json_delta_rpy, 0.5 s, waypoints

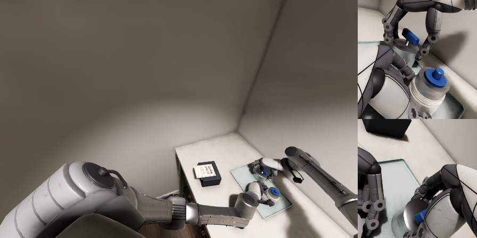R 740 -118 52, 0 0 -100, 9 100 0, 51, tips 13 15 134, 25 79 135, 6 85 135, -11 81 131. L 650 -177 29, 39 -75 -54, -89 -46 0, 35, tips 13 -15 134, 16 -84 135, 7 -47 79, -11 -44 70. Base. Camera 128 51 751, 65 48 -59, 59 -80 0

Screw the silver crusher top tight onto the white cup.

{"right": {"position": {"x": 0.3, "y": 0.4, "z": 32.8}, "rotation": {"roll": -0.1, "pitch": 0.0, "yaw": 0.0}, "grip": 0.35, "thumb": {"thumb_x": 3.0, "thumb_y": 37.0, "thumb_z": -9.1}, "index": {"index_x": -2.4, "index_y": -22.1, "index_z": -6.0}, "middle": {"middle_x": 0.0, "middle_y": -11.2, "middle_z": -2.3}, "ring": {"ring_x": 0.1, "ring_y": -5.7, "ring_z": -0.9}}, "left": {"position": {"x": -0.2, "y": -0.1, "z": 0.3}, "rotation": {"roll": 0.0, "pitch": -0.1, "yaw": 0.0}, "grip": 0.18, "thumb": {"thumb_x": 3.2, "thumb_y": -37.0, "thumb_z": -9.1}, "index": {"index_x": 4.3, "index_y": 36.7, "index_z": -10.1}, "middle": {"middle_x": 0.0, "middle_y": 0.0, "middle_z": -5.6}, "ring": {"ring_x": 0.0, "ring_y": -0.5, "ring_z": -6.0}}, "base": {"forward": 0.0, "left": 0.1, "turn_left": 0.0}}
